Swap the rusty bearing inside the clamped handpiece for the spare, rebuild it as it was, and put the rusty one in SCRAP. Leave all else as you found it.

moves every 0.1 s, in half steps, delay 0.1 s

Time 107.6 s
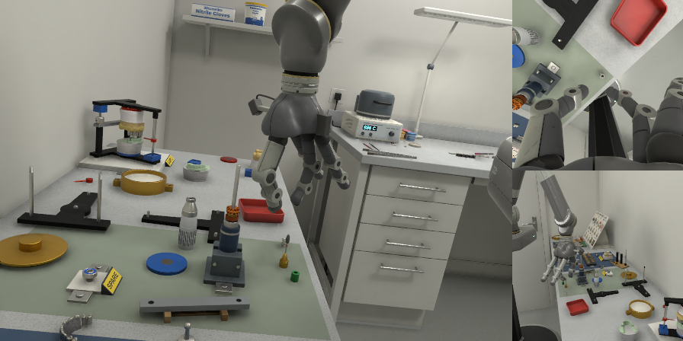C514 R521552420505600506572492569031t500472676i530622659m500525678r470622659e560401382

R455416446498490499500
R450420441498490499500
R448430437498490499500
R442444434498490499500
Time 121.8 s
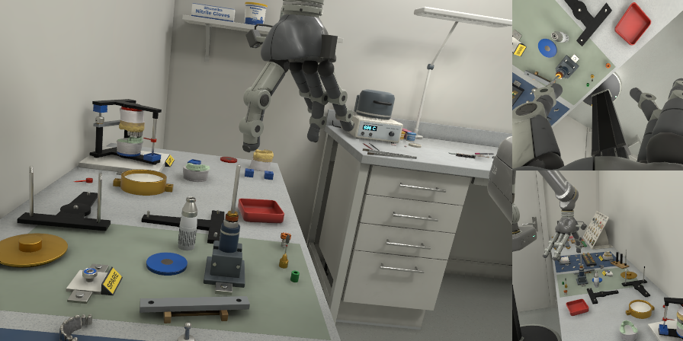C514 R516527414503600503570496571121t500425676i530625657m500569678r470625657e575393370

R450518441496490503500t500507500m500488500
R452526442495490504500t500508499m500488500
R459530450497492505500t500508499m500488499
R472530464498494504500t500509500m500488495
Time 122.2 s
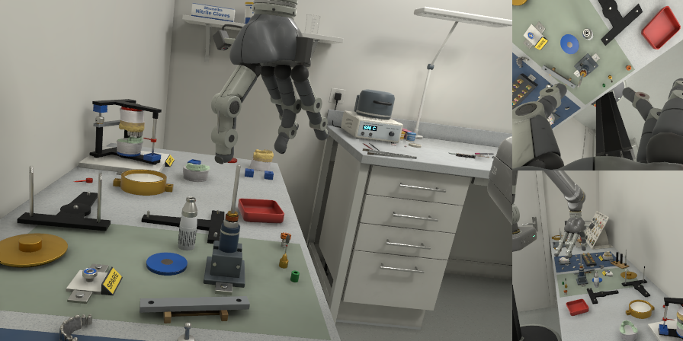C514 R505530401501600501565499576099t500432676i530625657m500555678r470625657e570394370

R484522480t500509500m500488489
R493510492t500510500m500487484
Rt500510500m500489487
Rt500510499m500490493
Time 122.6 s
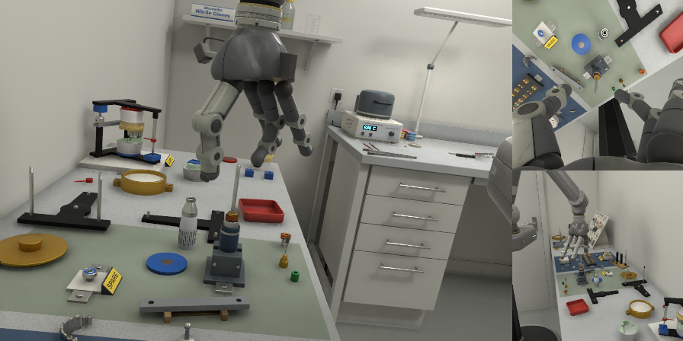C514 R500535395500600500563500578072t500442676i530625657m500538667r470625657e565396371

Rt500512492m500490498
Rt500512487m500494499
Rt500512484m500495500
Rt500511488m500495500
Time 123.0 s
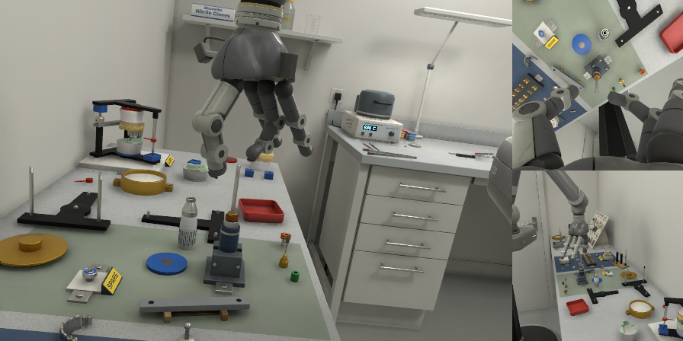C514 R500535395500600500563500578049t500454672i530625657m500527660r470625657e566396371

R500510500t500509493
R500530500t500507498
R500546500t500506500
R499554502t500505501
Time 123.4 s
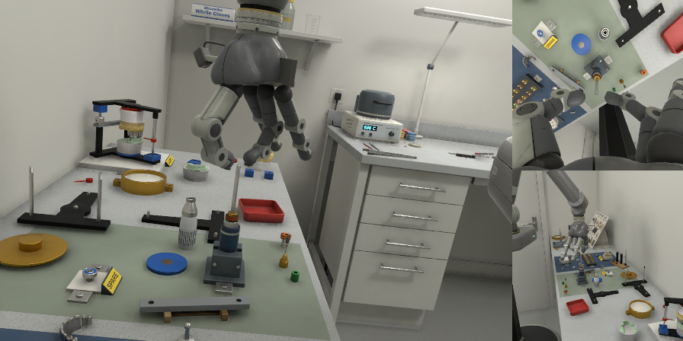C514 R500538395500600500562500578030t500469657i530625657m500522660r470625657e564396372

R500556500t500503500m500498499
R501556498t500505499i500498502m500492497r500498502
R500546500t500501500i500500499m500499500r500500499
R502532501t500505498i500498502m500494497r500498502
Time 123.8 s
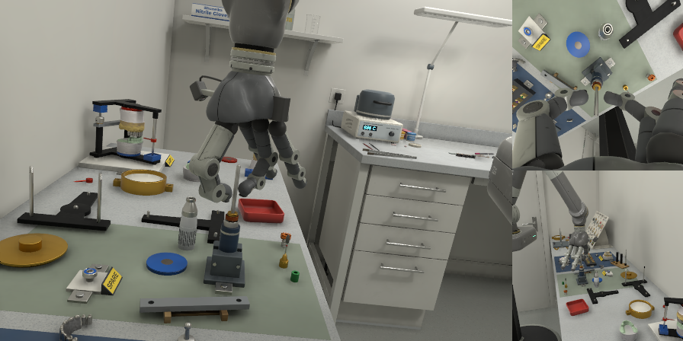C514 R500549395500600500563500578024t500473658i530625657m500520660r470625657e555401377

R502518501t500502501i500501499m500504502r500501499
Ri500504496m500504501r500504496
Ri500503497m500505502r500503497
Ri500503497r500503497
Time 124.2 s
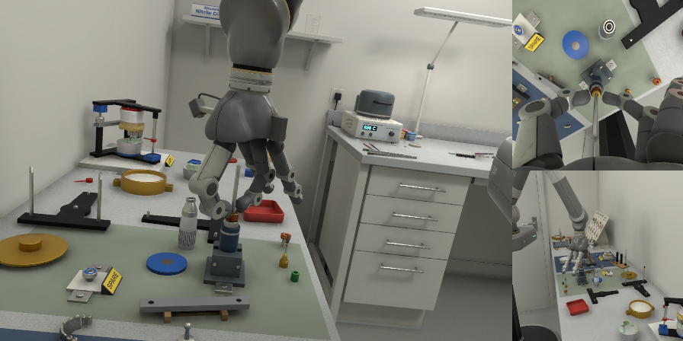C514 R500555396500600500563500578019t500476658i530622659m500519659r470622659e552403378

hold
Ri500504496r500504496
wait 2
Rt500506500i500503497m500495500r500503497
hold
Ri500503497m500495500
Rt500504500m500495500r500503497
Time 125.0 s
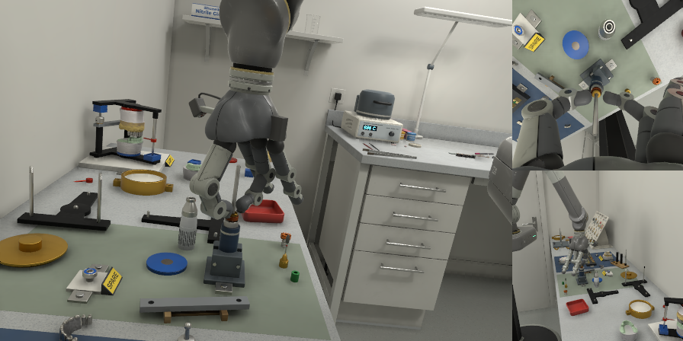C514 R500555396500600500563500578015t500480658i530621660m500518660r470621660e552403378

Rt500503500m500495500
Rt500498500m500495500
Rt500498499m500495500
Rt500501499i500503497m500498499
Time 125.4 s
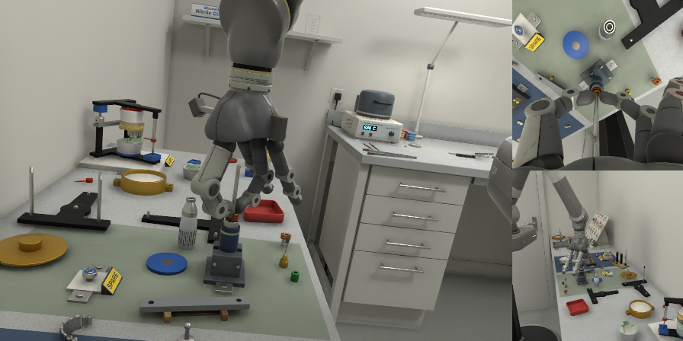C514 R500555395500600500563500578008t500482659i530621660m500513660r470621661e552403378

Rt500503498i500500499m500498498r500501499
Rt500504499i500499501m500498498r500499501
Ri500499501r500498501
Ri500499500r500499501
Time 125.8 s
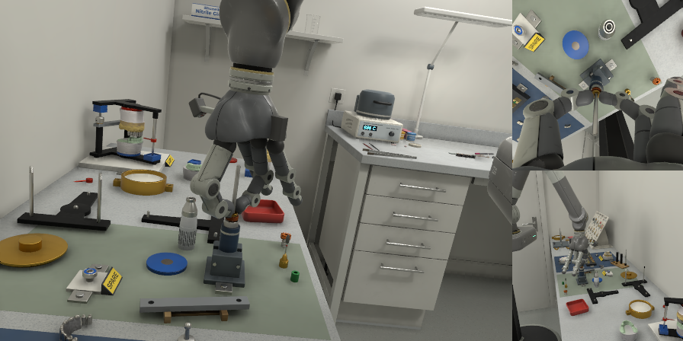C514 R500555396500600500563500578007t500481658i530618663m500512660r470619662e552403378

Rr500499501
Rr500496503
Ri500494504r500498501
R500492500
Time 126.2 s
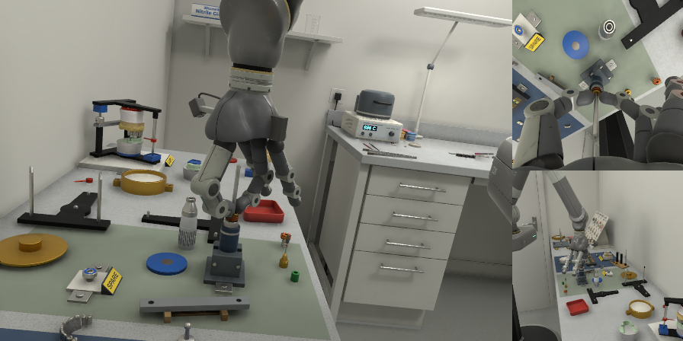C514 R500555396500600500563500578007t500482658i530616663m500513660r470617663e552403378

R500476500r500498501
R500454500r500495503
R500434500
R500426500
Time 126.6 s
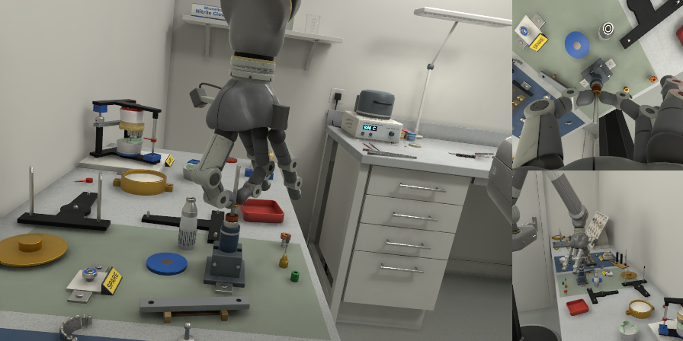C514 R500550396500600500563500578007t500482658i530611667m500513660r470614666e556401376

R500424500
R504440509
R513468526
R526498548
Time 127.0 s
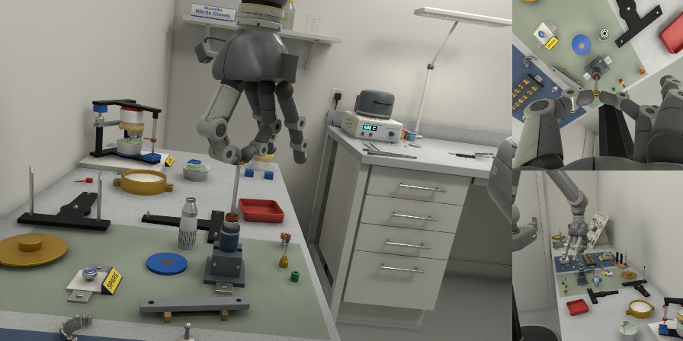C514 R501534396499600500562500578007t500482658i530611668m500513660r470611667e566395371

R538522568
R545540580e493514546
R546552582
R544558579
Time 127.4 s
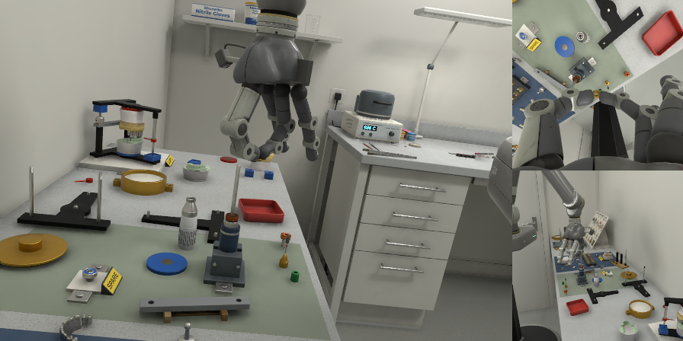C514 R507536407500600500562500578007t500482658i530611668m500513660r470611667e567396376

R541562575
R539568571
R538574568
R535580560
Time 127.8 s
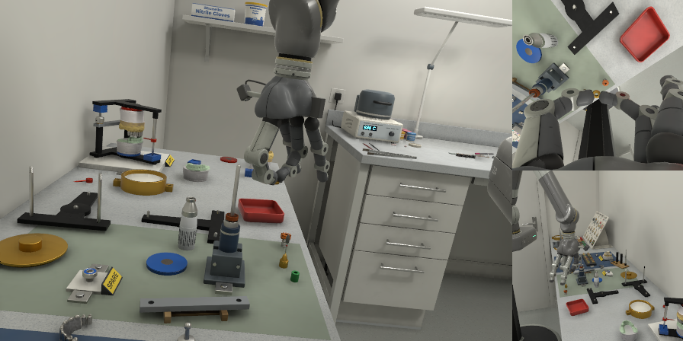C514 R517552426500600499562501578007t500482658i530611668m500513660r470611667e562403390

R530584553
R524584540
R513576526e477550551
R508558511e481538535
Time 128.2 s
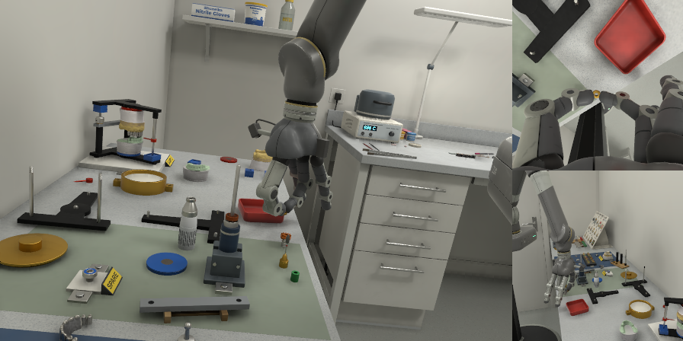C514 R524570438500600499562501578007t500482658i530611668m500513660r470611667e557414405

R502536501e486524517
R498516499e492510507
hold
hold
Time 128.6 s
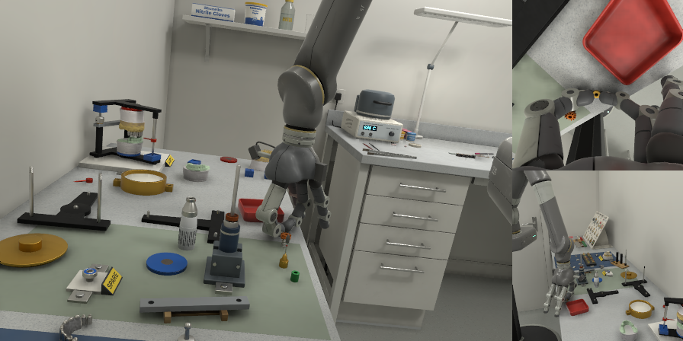C514 R525579440500600500563500578007t500482658i530612667m500513660r470611667e554420410

hold
hold
hold
Rt500501499i500499501m500499499
Rt500500499i500499500m500499500
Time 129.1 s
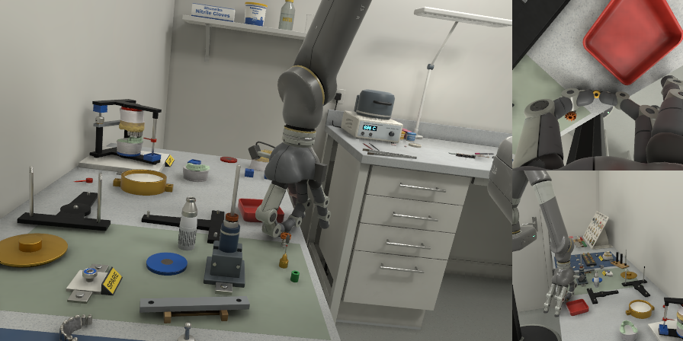C514 R525579440500600500563500578007t500482658i530612667m500513660r470611667e554420410

Rt500498500i500499500m500502500
Rt500497500i500499500m500503500
Rt500495500m500505500
R500500500t500495500i500503498m500507500r500504497
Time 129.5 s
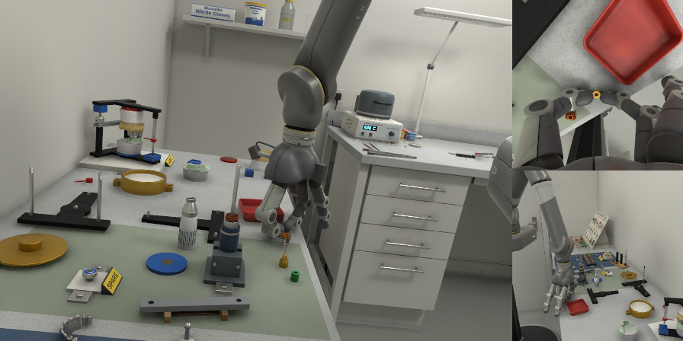C514 R525579440500600500563500578011t500480658i530612666m500515660r470611667e554420410

Rt500497500i500507495r500509494
Ri500508495r500510493
Ri500508494r500509493
Ri500506495
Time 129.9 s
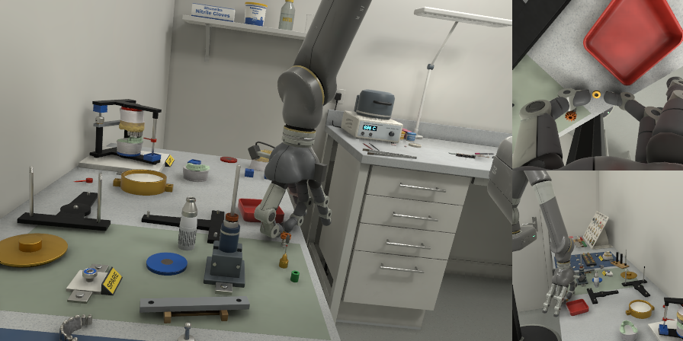C514 R525579440500600500563500578020t500477658i530620661m500520660r470620661e554420410

R500490500r500504497
R500468500i500503498
R500444500
R501424498
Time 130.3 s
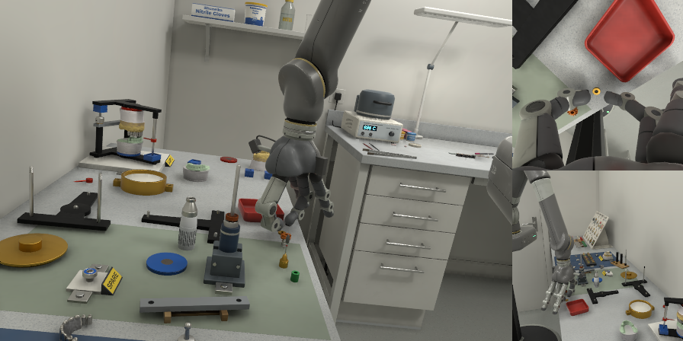C514 R525574440500600500563500578021t500476658i530625657m500521660r470625657e555418409

R500414500
R500410500
R500410500
R500412500
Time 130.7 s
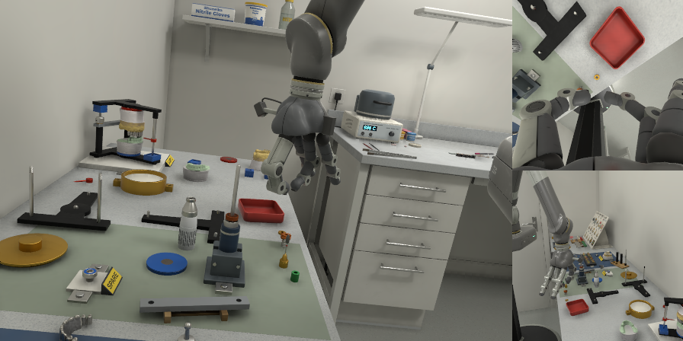C514 R525555440499600500563500578021t500476658i530625657m500521660r470625657e563407399

R500418500
R502428501
R499448502
R499476502
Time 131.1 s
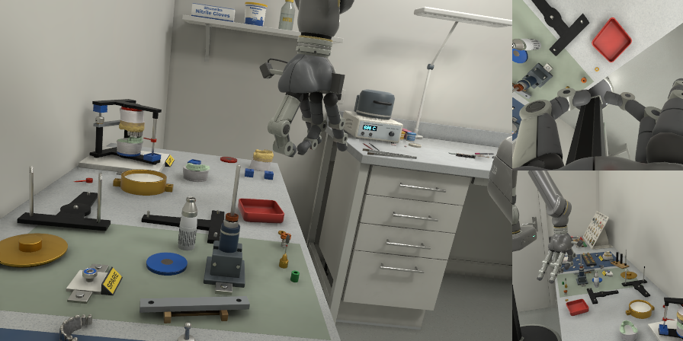C514 R525540440499600501562500578021t500476658i530625657m500521660r470625657e571399388

hold
hold
hold
hold
Rt500498503m500503503
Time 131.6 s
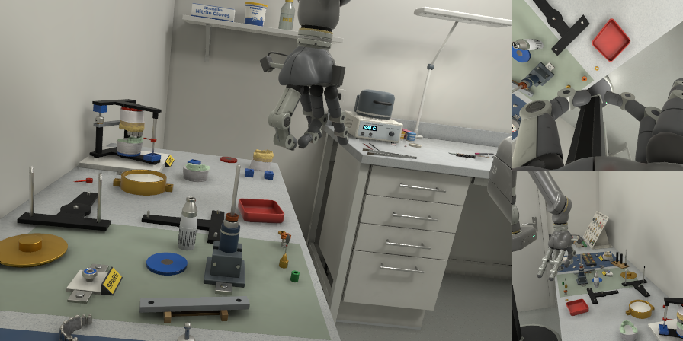C514 R525537440500600500563500578021t500476658i530625657m500521660r470625657e572398387

Rt500483514m500517513
Rt500460521m500543520
Rt500444516m500557515
Rt500450506m500550504
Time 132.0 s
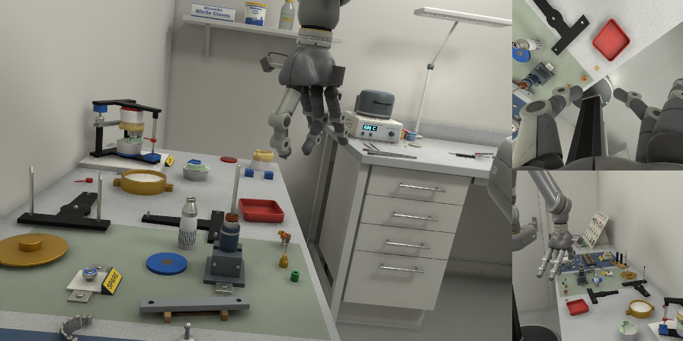C514 R525537440500600500563500578073t500453676i530625657m500549678r470625657e572398387

Rt500465497m500531497
Rt500481496
Rm500505499
hold
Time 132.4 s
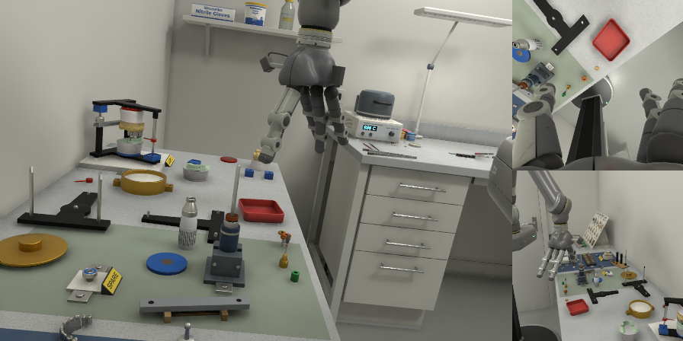C514 R525537440500600500563500578152t500409677i530625657m500590678r470625657e572398387

R496492491t500508499m500491500
R487474474501502498500t500512500m500488500
R474466452501506498500t500510499m500489500
R464470432504510497500t500509499m500489499e508486461
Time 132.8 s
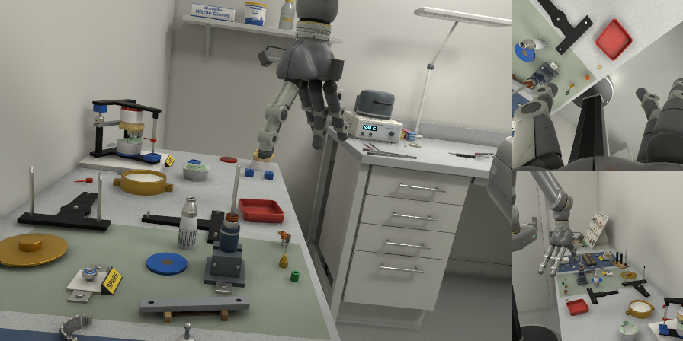C514 R523533436500600500564500577140t500417677i530625657m500580678r470625657e572397384

R457478424504512497500t500508499m500489499
R455484423502514496500t500507500m500489500
R455490420502514496500t500506500m500488500
R453492420502514496500t500507500m500487501
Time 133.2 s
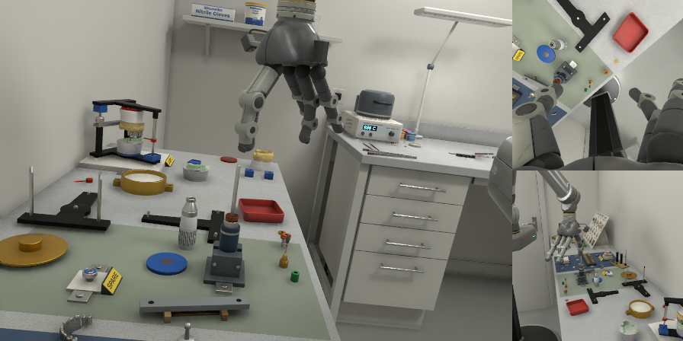C514 R514529419503600503571496570119t500426676i530625657m500567678r470625657e573394376

R456496419501512498500t500507500m500488500
R455500420501512498500t500508500m500488500
R460506428501510498500t500509500m500489500
R468514442501506498500t500509500m500488500
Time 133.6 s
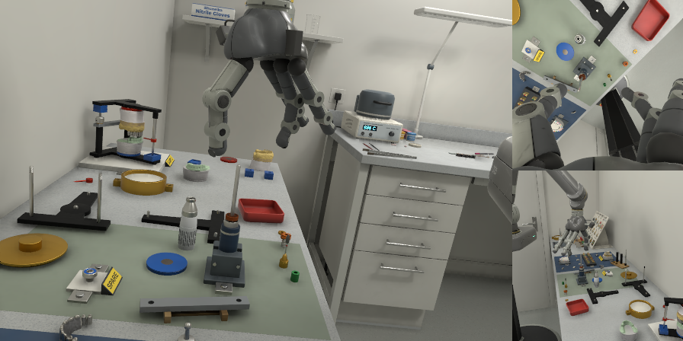C514 R504528402505600504577493563096t500433676i530625657m500552678r470625657e570394370

R481514464500504500500t500510500m500488500
R492506486t500510500m500488500
Rt500510500m500488500
Rt500509500m500488500
